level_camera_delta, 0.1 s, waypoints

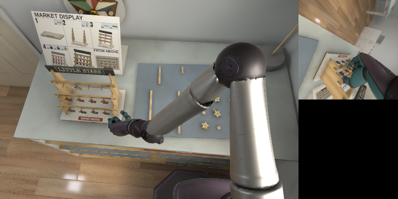R -156 831 271, -32 48 81, -74 40 -53, 15, tips 15 26 124, 15 68 125, 6 43 73, -10 40 65, -21 39 59. Base. Camera 988, -3 92 38, 100 4 0

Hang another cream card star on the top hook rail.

R600513475488462468498t500500500i500498500m500500501r500500501l500500501 B500500500
